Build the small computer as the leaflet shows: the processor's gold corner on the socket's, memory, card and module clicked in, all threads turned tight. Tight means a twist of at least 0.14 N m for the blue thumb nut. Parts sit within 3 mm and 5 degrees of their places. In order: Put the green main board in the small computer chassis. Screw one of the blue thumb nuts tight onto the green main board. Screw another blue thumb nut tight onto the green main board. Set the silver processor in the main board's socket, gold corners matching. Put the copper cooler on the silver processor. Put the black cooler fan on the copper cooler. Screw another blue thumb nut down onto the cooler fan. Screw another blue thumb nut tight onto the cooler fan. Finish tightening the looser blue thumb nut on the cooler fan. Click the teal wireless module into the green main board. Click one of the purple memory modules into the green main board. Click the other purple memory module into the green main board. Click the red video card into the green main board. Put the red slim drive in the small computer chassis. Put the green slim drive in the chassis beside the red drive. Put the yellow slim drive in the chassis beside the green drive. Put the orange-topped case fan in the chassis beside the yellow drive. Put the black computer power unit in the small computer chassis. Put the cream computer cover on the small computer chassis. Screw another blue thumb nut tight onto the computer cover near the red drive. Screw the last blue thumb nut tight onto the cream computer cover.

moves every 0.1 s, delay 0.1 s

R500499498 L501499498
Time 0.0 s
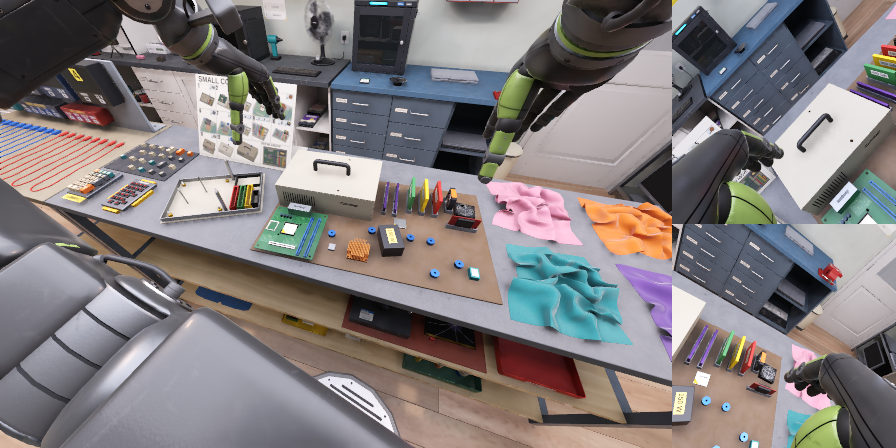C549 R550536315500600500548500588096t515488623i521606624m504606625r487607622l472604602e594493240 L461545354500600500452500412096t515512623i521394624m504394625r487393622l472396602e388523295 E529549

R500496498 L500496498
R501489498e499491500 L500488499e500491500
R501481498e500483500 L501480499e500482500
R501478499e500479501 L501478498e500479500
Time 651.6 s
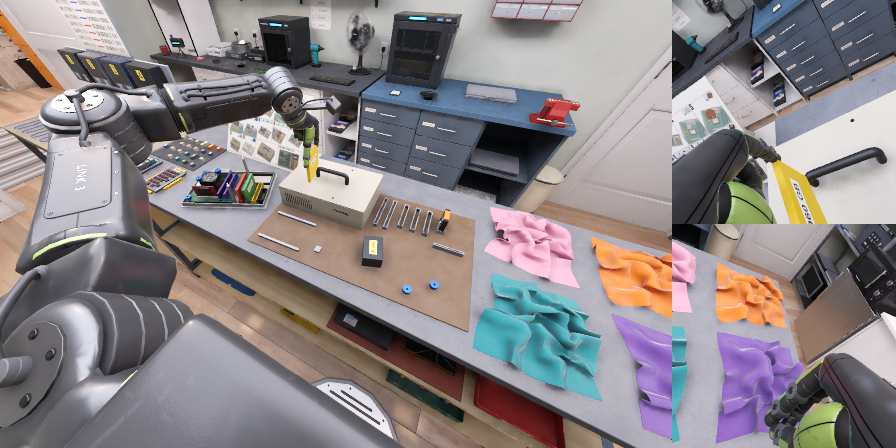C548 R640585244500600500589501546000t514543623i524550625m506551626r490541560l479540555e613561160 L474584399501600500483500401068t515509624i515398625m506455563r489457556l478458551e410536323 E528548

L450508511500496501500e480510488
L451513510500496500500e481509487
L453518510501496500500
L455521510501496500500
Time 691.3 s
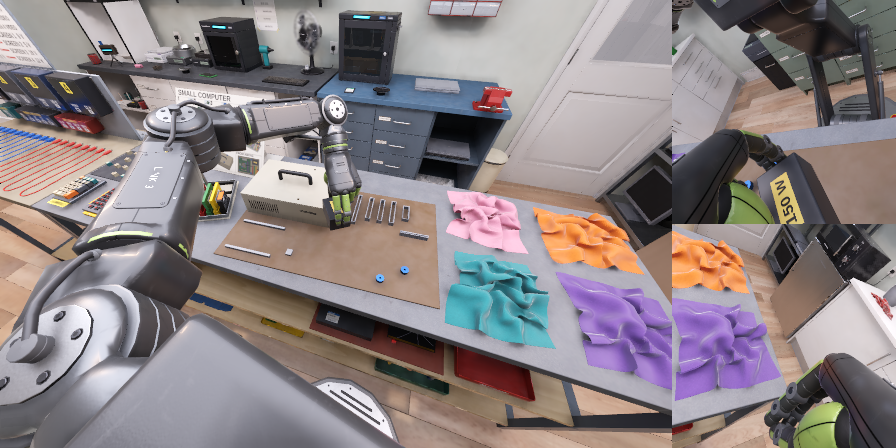C548 R640585244499600500589501546000t514543623i524550625m506551626r490541560l479540555e612561160 L498599354500600501471499596076t515499625i524408625m506407625r490458556l478459551e435542334 E528548

B497519500
B495529500
B494538499
B493545499
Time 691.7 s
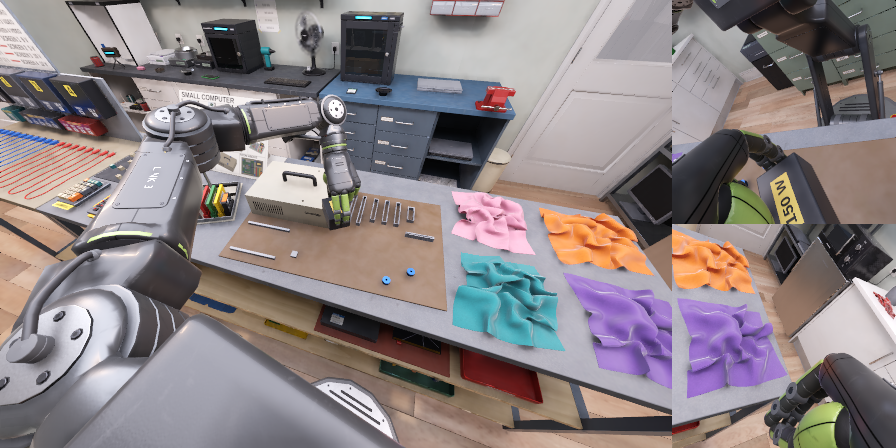C548 R639586244499600500589501546000t514543623i524550625m506551626r490541560l479540555e609561162 L497598354500600501471499596076t515499625i524408625m506407625r490458556l478459551e431542336 E528548

B492552499
B492556500
B491559500
B491562499
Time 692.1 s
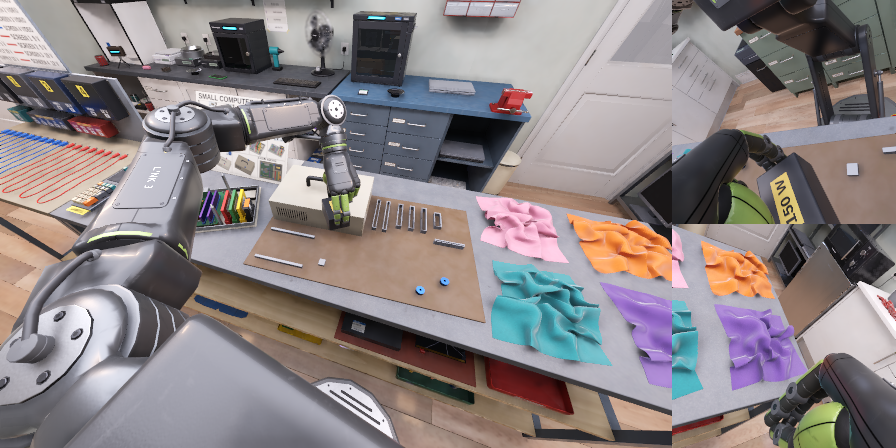C548 R640585244500600500589501546000t514543623i524550625m506551626r490541560l479540555e609561161 L498599354500600501471499596076t515499625i524408625m506407625r490458556l478459551e432542335 E528548

B491563499
B491562499
B491559500
B492555499
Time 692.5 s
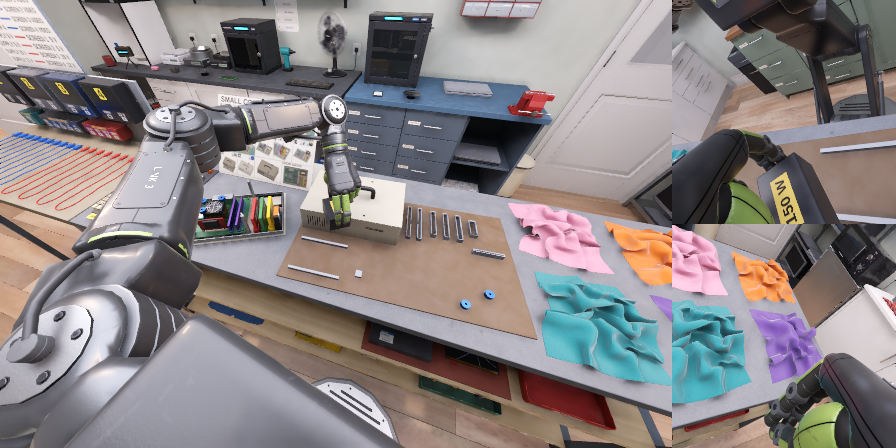C548 R640585244500600500589501546000t514543623i524550625m506551626r490541560l479540555e610561161 L498599353500600501471499596076t515499625i524408625m506407625r490458556l478459551e433542335 E528548

B493549499
B493542500
B495533500
B496524500
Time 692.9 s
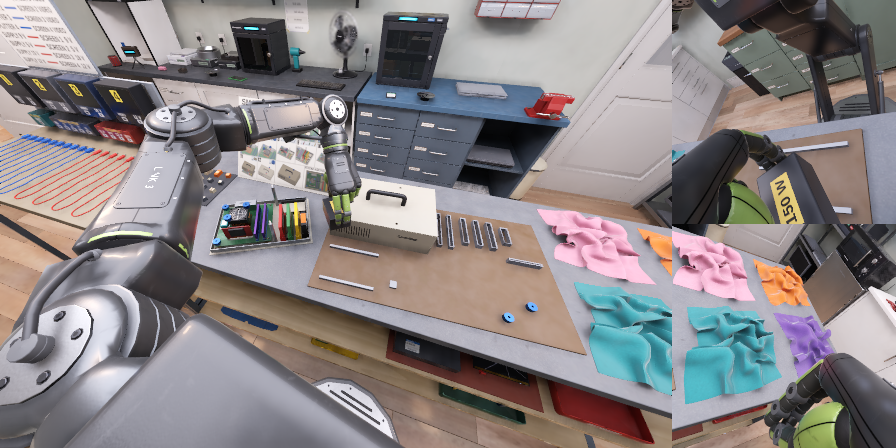C548 R640585244500600500589500546000t514543623i524550625m506551626r490541560l479540555e612561160 L498599353501600501471500596076t515499625i524408625m506407625r490458556l478459551e435542334 E528548

B498514500
hold
hold
hold
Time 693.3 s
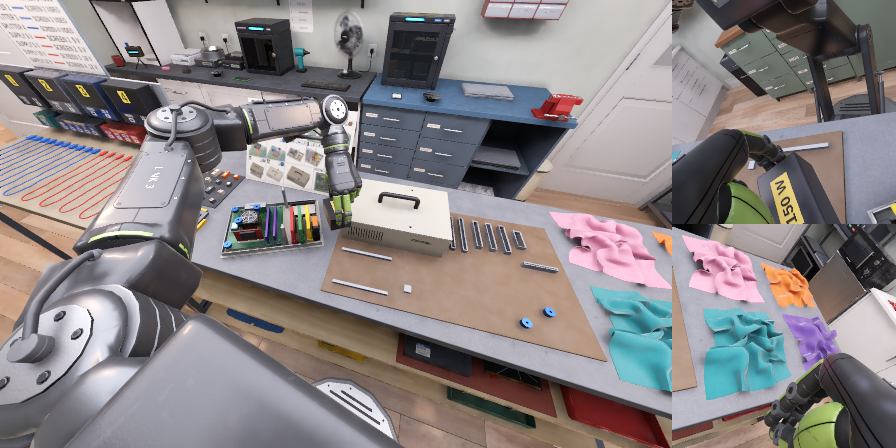C548 R641585244500600500589500546000t514543623i524550625m506551626r490541560l479540555e614561160 L499599353501600501471500596076t515499625i524408625m506407625r490458556l478459551e437542334 E528548

hold
hold
hold
hold
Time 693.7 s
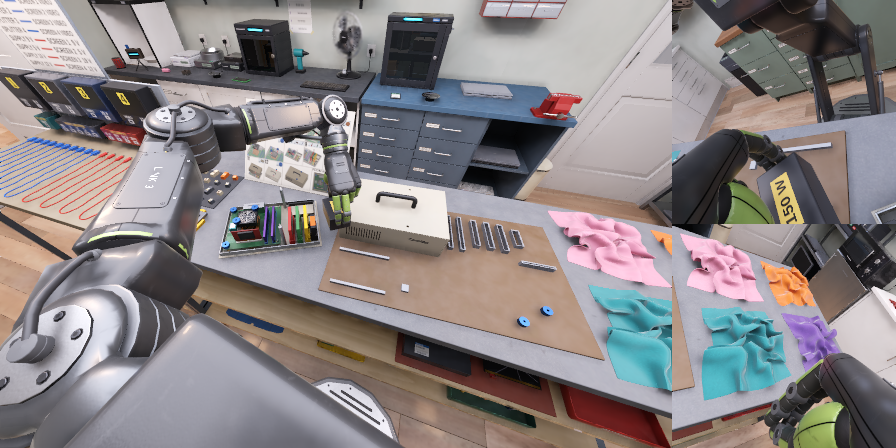C548 R640585244499600500589501546000t514543623i524550625m506551626r490541560l479540555e612561160 L498599354500600501471499596076t515499625i524408625m506407625r490458556l478459551e435542334 E528548

hold
hold
L495500504500494500500
L490502510500488500500
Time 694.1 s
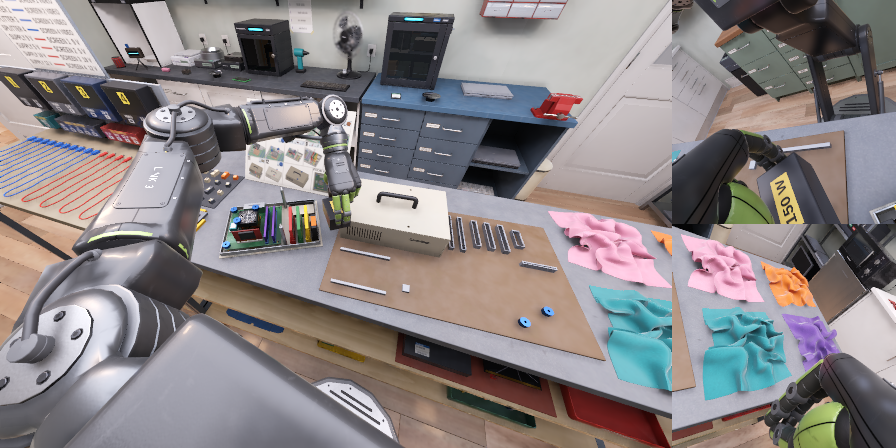C548 R640585244499600500589501546000t514543623i524550625m506551626r490541560l479540555e612561160 L498599354500600501470499595076t515498625i524408625m506407625r490458556l478459551e434542334 E528548

L486503514500484500500
L485503515500482500500
L485503516500482500500
L486503516500482500500
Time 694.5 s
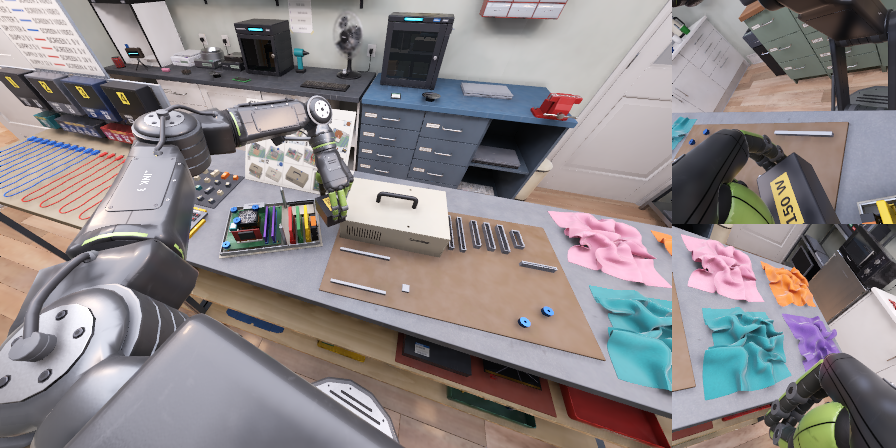C548 R640585244500600500589501546000t514543623i524550625m506551626r490541560l479540555e613561160 L492601360500600500447500585076t515499625i524408625m506407625r490458556l478459551e429544333 E528548

L486503516501481499500e486500496
L486503516501481499500
L485502515500482500500
L485502515500482500500
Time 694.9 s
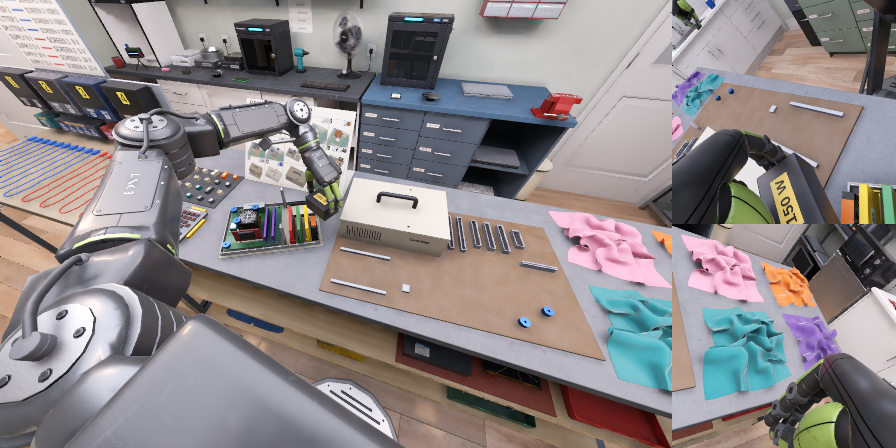C548 R640585244499600500589501546000t514543623i524550625m506551626r490541560l479540555e613561160 L486603368500600501425500566076t515499625i524408625m506407625r490458556l478459551e422545330 E528548

L486501516500482500500
L486500516500482500500
L486499516501481500500
L486499515501481500500
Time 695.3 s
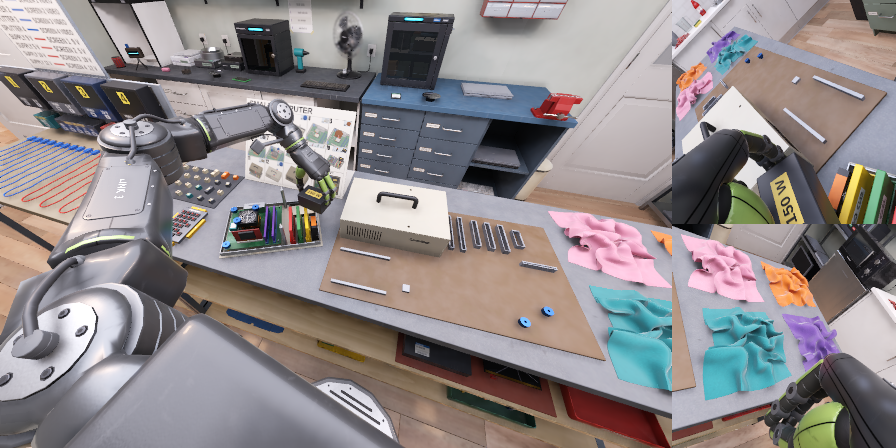C548 R640585244500600500589501546000t514543623i524550625m506551626r490541560l479540555e613561160 L480604375500600500410500543076t515499625i524408625m506407625r490458556l478459551e417546328 E528548

L486499515500482500500e491498495
L486498515500482500500e493497497
L486497516501482500500e492497496
L486498515501482500500
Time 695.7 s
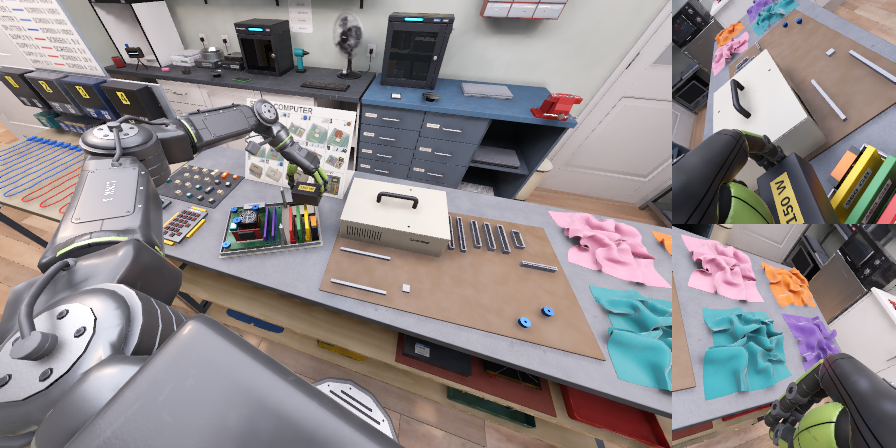C548 R640585244500600500589501546000t514543623i524550625m506551626r490541560l479540555e613561160 L474605382500600500401500515076t515499625i524408625m506407625r490458556l478459551e413545326 E528548

L486500515500481500500
L487506515500482500500
L490522511501487500500
L494536506501493500500
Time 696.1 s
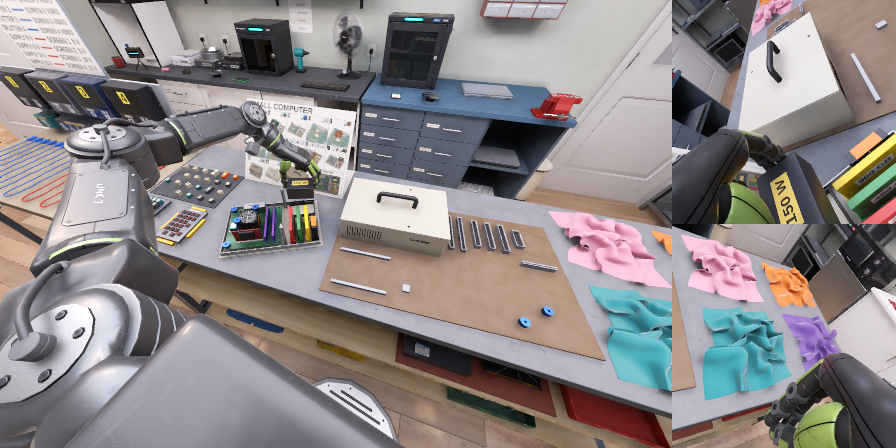C548 R640585244500600500589500546000t514543623i524550625m506551626r490541560l479540555e613561160 L468608390500600500401500488076t515499625i524408625m506407625r490458556l478459551e411547325 E528548

L497534502500497500500
L500524499e505508503
L500511498e503502502
L500502498
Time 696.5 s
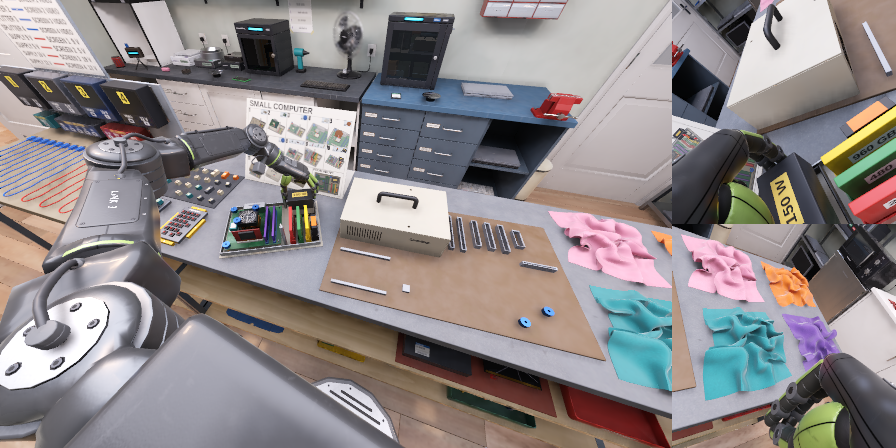C548 R640585244500600500589501546000t514543623i524550625m506551626r490541560l479540555e613561160 L467622390500600500401500484076t515499625i524408625m506407625r490458556l478459551e412552325 E528548

hold
hold
hold
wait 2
L501497499
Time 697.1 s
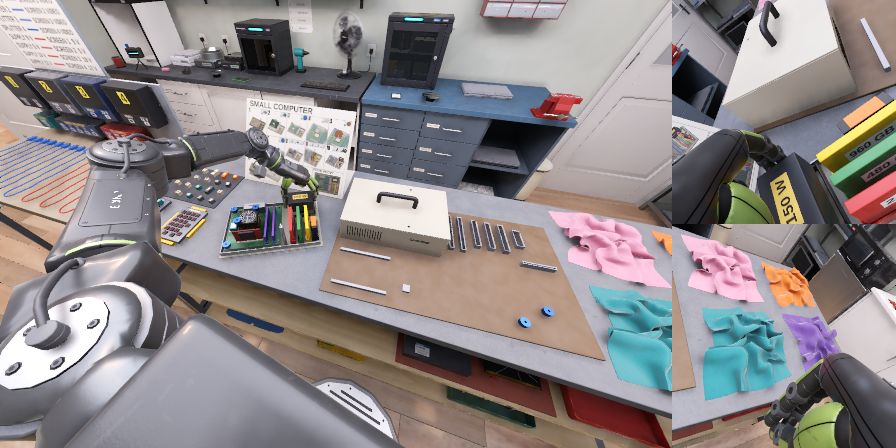C548 R640585244500600500589501546000t514543623i524550625m506551626r490541560l479540555e613561160 L467622391500600500401500484076t515499625i524408625m506407625r490458556l478459551e412552325 E528548

hold
hold
hold
L499501499
L499504499
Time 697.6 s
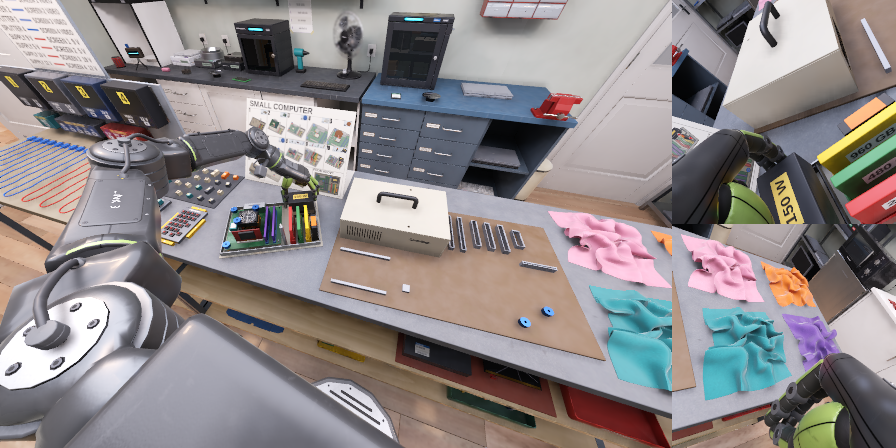C548 R640585244500600500589501546000t514543623i524550625m506551626r490541560l479540555e613561160 L467622391500600500401500484076t515499625i524408625m506407625r490458556l478459551e412552326 E528548

L500505499
L500503499
L499502499
L499501499
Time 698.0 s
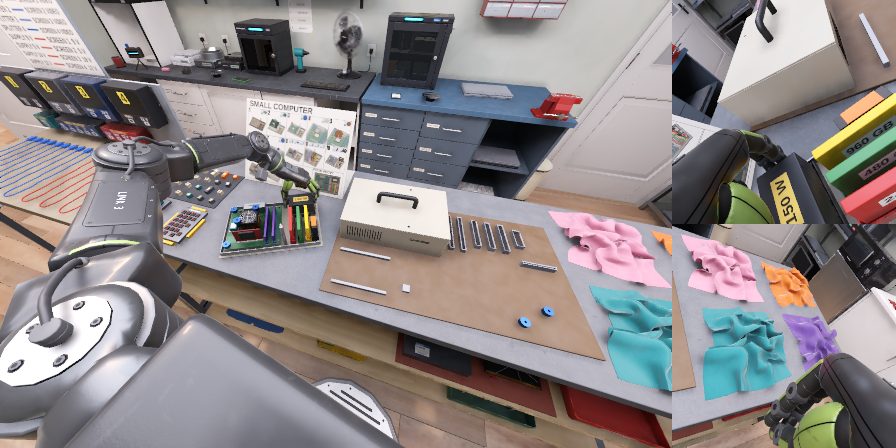C548 R640585244500600500589501546000t514543623i524550625m506551626r490541560l479540555e613561160 L467625391500600500401500484076t515499625i524408625m506407625r490458556l478459551e413553326 E528548

L500500499
hold
hold
hold
L500502498501500500500
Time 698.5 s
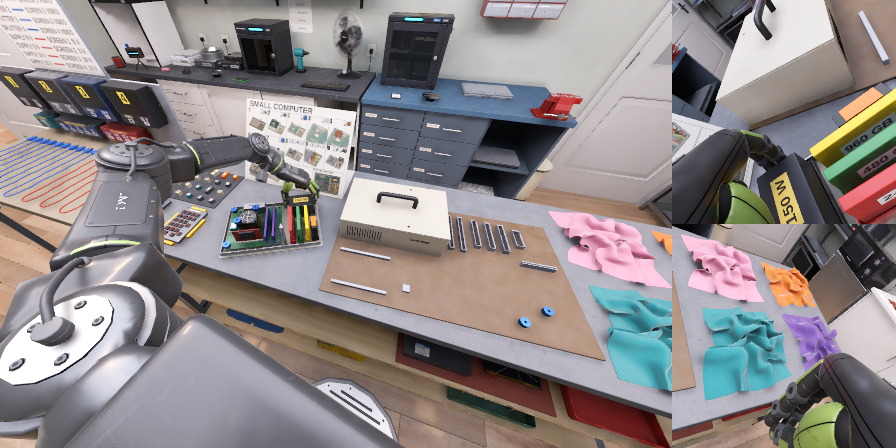C548 R640585244500600500589501546000t514543623i524550625m506551626r490541560l479540555e613561160 L467626391500600500401500484076t515499625i524408625m506407625r490458556l478459551e413553326 E528548

L499506498
L499504499
L500500499
hold
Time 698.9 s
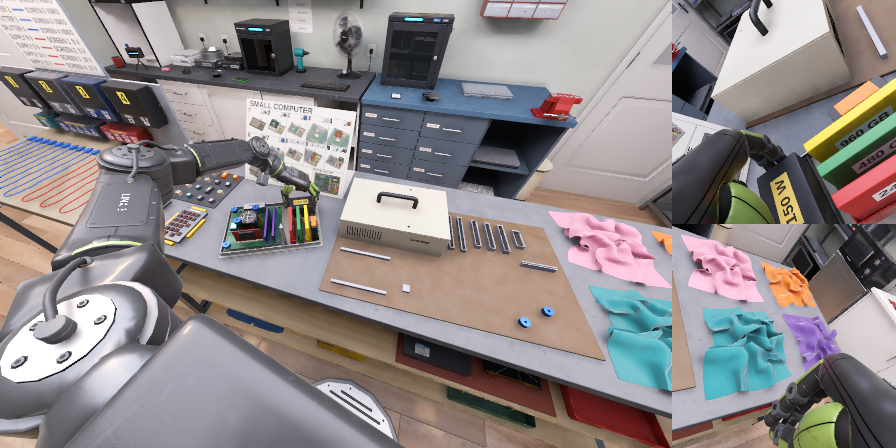C548 R640585244500600500589501546000t514543623i524550625m506551626r490541560l479540555e613561160 L467628391500600501401500484076t515499625i524408625m506407625r490458556l478459551e413554326 E528548

hold
L499499499t501474499i499513500m500513499r500499499
Lt500491501i500504501m500504500r500499500
Lt500501500i500499500m500499500r500501500
Lt500503500i500497500m500497500r500501500
Lt500505500i500495500m500495500
Lt500507500i500493500m500493500r500501504l500501501
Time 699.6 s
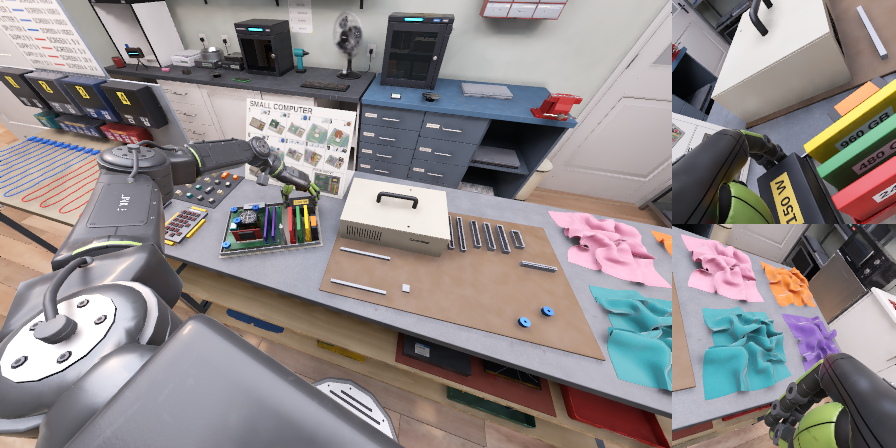C548 R640585244500600500589501546000t514543623i524550625m506551626r490541560l479540555e613561160 L467628391500600501401500484084t515502624i524404626m506404625r490458556l478458551e413555326 E528548

Lt500504500i500496500m500496500l501502505
Lr500501507l500501504
L500499499i500501500l500501503
Lr500500504l500500502
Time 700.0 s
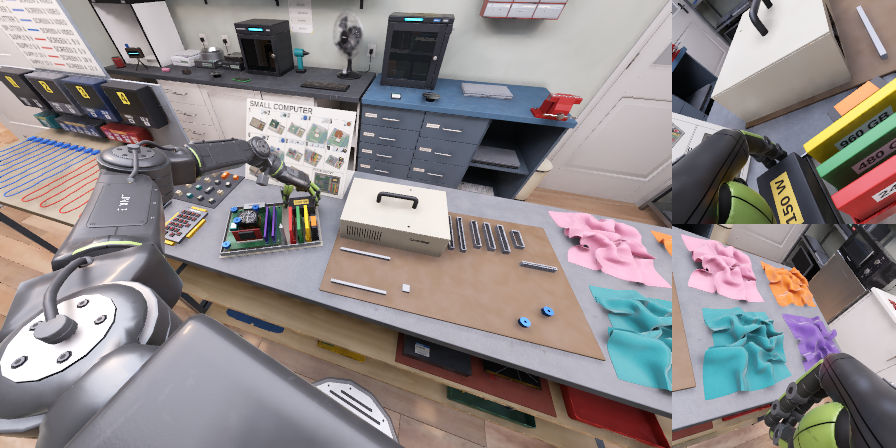C548 R640585244500600500589501546000t514543623i524550625m506551626r490541560l479540555e613561160 L467628391499600501401500484092t515506625i524400626m507400625r490460563l478460556e413555326 E528548

L500497499500499500500r500500502
L502485499r500500502l501500502
L505472498500497500500
L516470495500491500500l500500502
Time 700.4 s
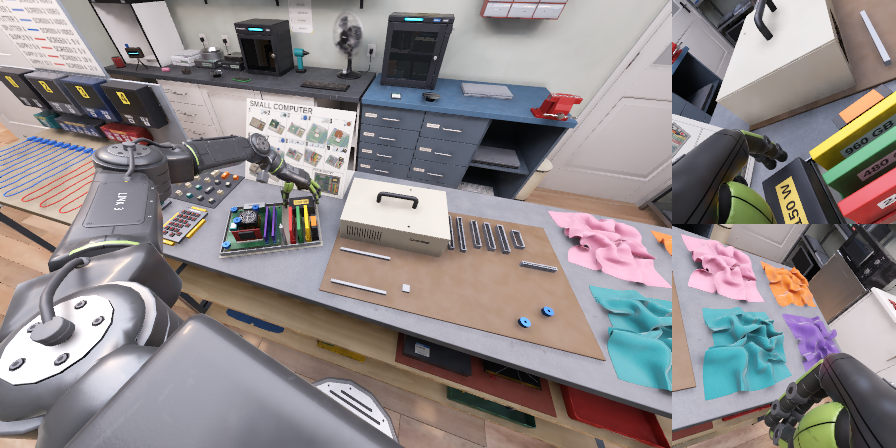C548 R640585244500600500589501546000t514543623i524550625m506551626r490541560l479540555e613561160 L468622390500600501402500481092t515506625i524400625m507400625r490460566l479461558e412552325 E528548

Re500500499 L525476492500486500500e496481498
L518486495501490500500l500500501
L506495498
L500499499
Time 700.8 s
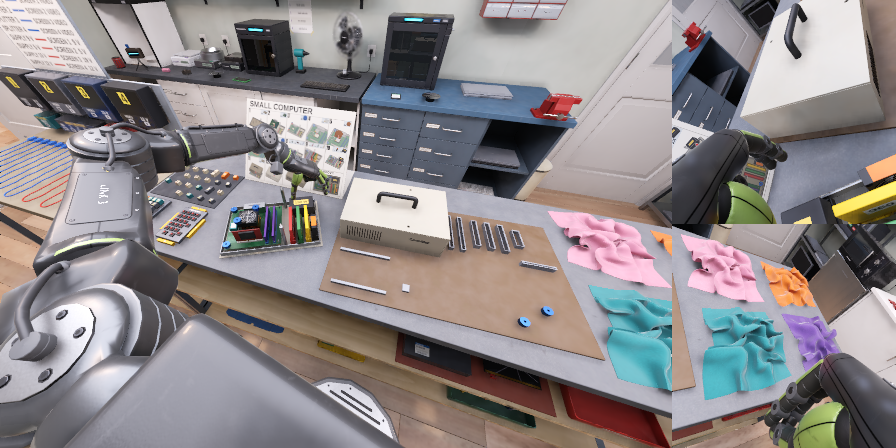C548 R640585244499600500589501546000t514543623i524550625m506551626r490541560l479540555e613561160 L476615389499600501405500468092t515506625i524400625m507400625r490460566l478460559e410547325 E528548

hold
hold
hold
hold
L499500499
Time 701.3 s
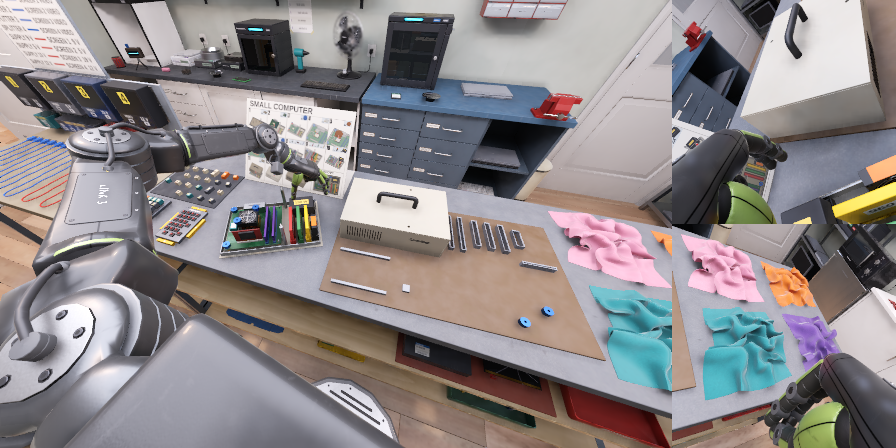C548 R640585244500600500589501546000t514543623i524550625m506551626r490541560l479540555e613561160 L476615389499600501405500468092t515506625i524400625m507400625r490460566l478461559e410547325 E528548

hold
hold
hold
L509495497500495500500t500489500i500511500m500511500
L519491495500489500500i500512500
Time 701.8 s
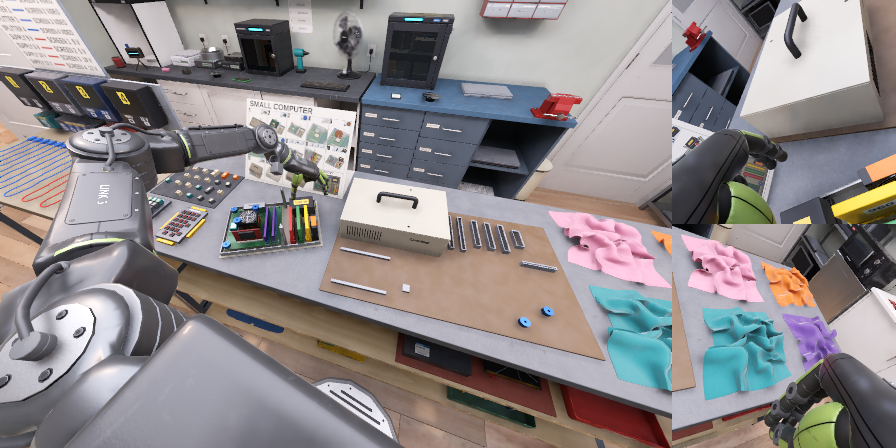C548 R640585244500600500589501546000t514543623i524550625m506551626r490541560l479540555e613561160 L476616389499600501406500467091t515506625i524401626m507400626r490460566l478461559e410546325 E528548

L527488493500486500500t500490500i500510500m500511500
L530487492500484500500t500491500i500511500m500512500
L531487492500483500500t500490500i500511500m500512500
L531487492500483499500t500490500i500511500m500512500e515486506
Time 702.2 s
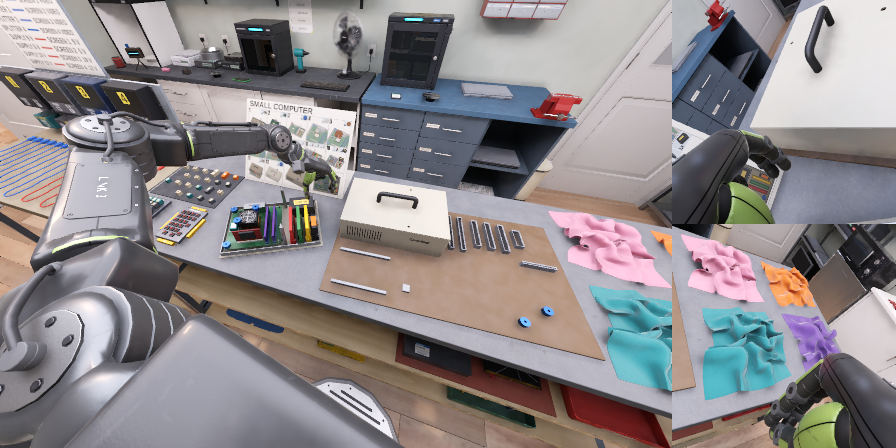C548 R640585244500600500589501546000t514543623i524550625m506551626r490541560l479540555e613561160 L488611386499600501415500447060t515492625i524417626m506417626r490460566l478461559e415539326 E528548

L530487492500483499500t500491500i500505500m500505500e516493507
L531487492500483499500t500502500i500501500m500501500e519494508
L531487492500483500500t500494499i500506499m500505499r500500499l501500499e523489508
L531487493500483500500t500496500i500503500m500503500r499500500l501500500e527487508
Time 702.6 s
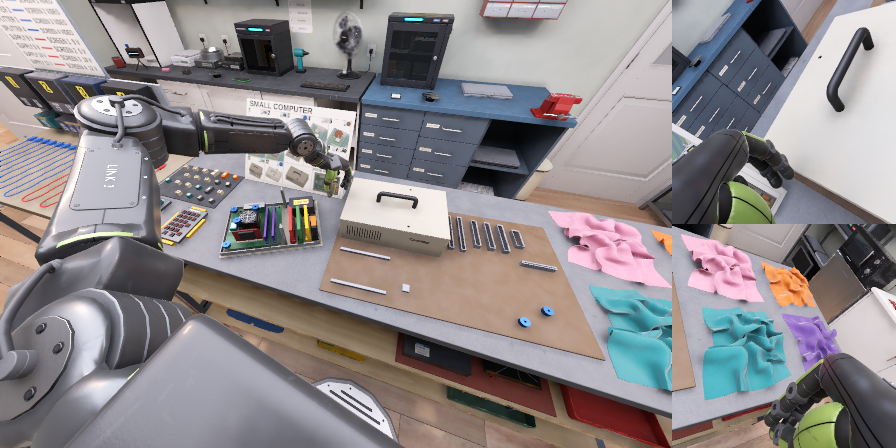C548 R640585244500600500589500546000t514543623i524550625m506551626r490541560l479540555e613561160 L502606383500600501431500428046t515485625i524424626m506424626r490460566l478461559e423535330 E528548

L531487493500483499500t501490498i499505499m500505498r500500499e528488507
L530488492500483499500t500499500i500499500m500499500r500500501e532490507
L530487492500483500500e535490506
L530487492500483500500e536489504
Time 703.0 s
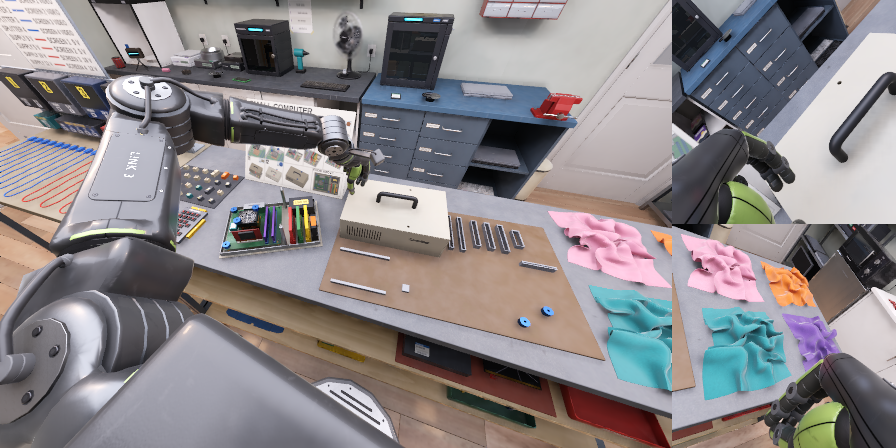C548 R640585244499600500589501546000t514543623i524550625m506551626r490541560l479540555e613561160 L516601380500600500452500412035t515478624i523428625m506428625r490460566l479461559e436530333 E528548

L530487493500483500500
L530488493500483500500
L530490492500484499500
L529494492500485500500
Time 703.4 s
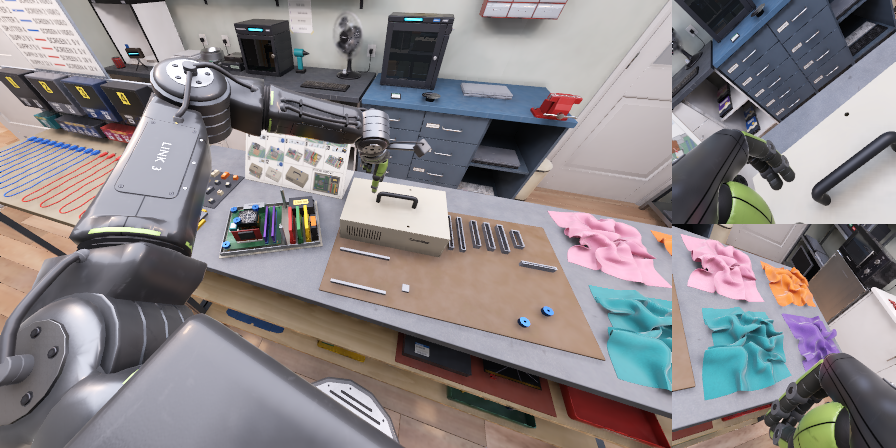C548 R640585244499600500589501546000t514543623i524550625m506551626r490541560l479540555e613561160 L530595377500600500476500403038t515480624i524427625m506427625r490460566l479461559e453527333 E528548

L520504495500491500500
L511512498500497500500
L503510500500499500500e509502499
L499503499e504499499
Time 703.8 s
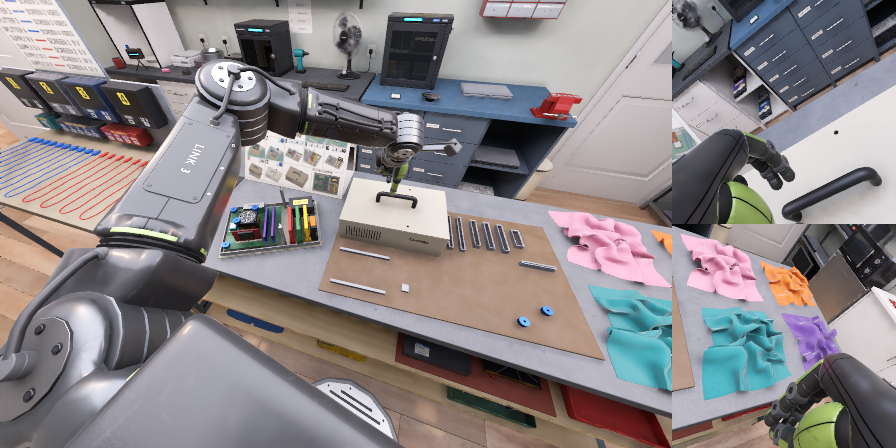C548 R640586244499600500589501546000t514543623i524550625m506551626r490541560l479540555e612561160 L538598375500600500487500401038t515480624i524427625m506427625r490460566l479461559e462528333 E528548

hold
hold
L507509499
L514519498
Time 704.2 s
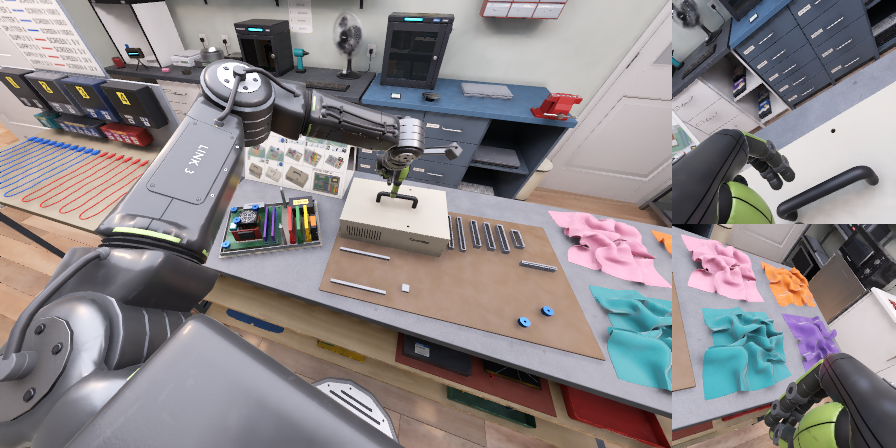C548 R640585244500600500589501546000t514543623i524550625m506551626r490541560l479540555e613561160 L539599375500600500488500401038t515480624i524427625m506427625r490460566l479461559e464529333 E528548

L512522498501500500500
L506519499
L501515499
L499511499
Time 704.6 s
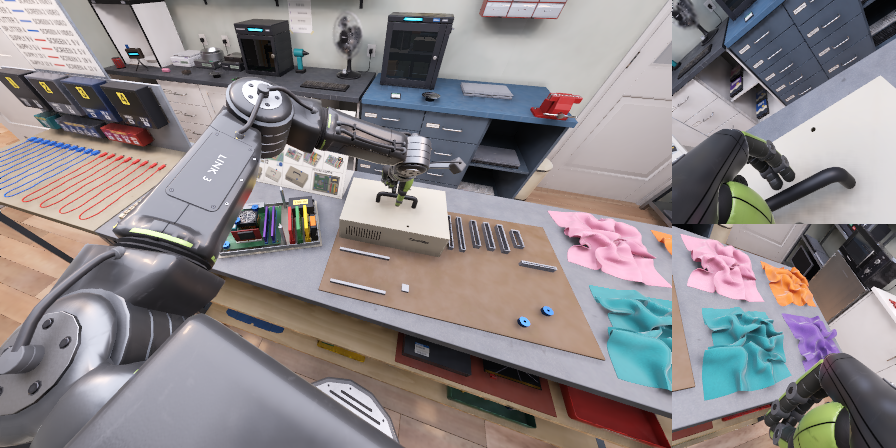C548 R640585244499600500589501546000t514543623i524550625m506551626r490541560l479540555e612561160 L544608374500600501488501401038t515480624i524427625m506427625r490460566l479461559e469535333 E528548

L498506499
hold
hold
Lt500495500i500504500m500505500
hold
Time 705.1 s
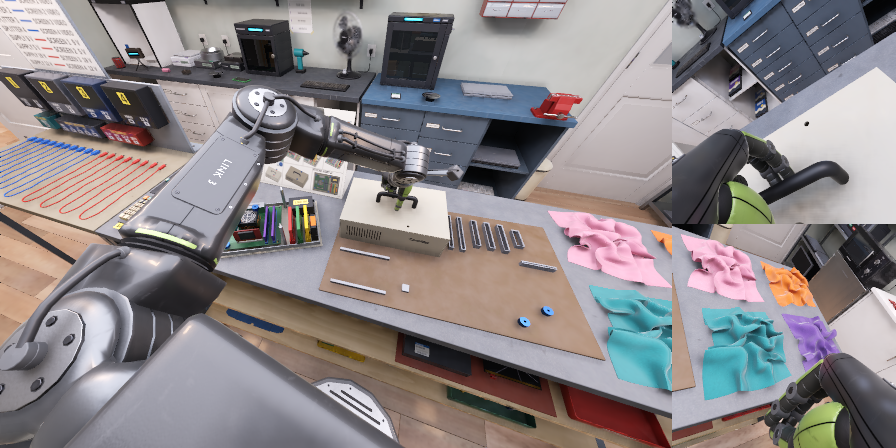C548 R640585244499600500589501546000t514543623i524550625m506551626r490541560l479540555e612561160 L544611374500600501488501401038t515480624i524427625m506427625r490460566l479461559e469536333 E528548

Lt500495500i500505500m500505500
Lt500496500i500505500m500505500
Lt500496500i500504500m500505500
Lt500496500i500505500m500505500
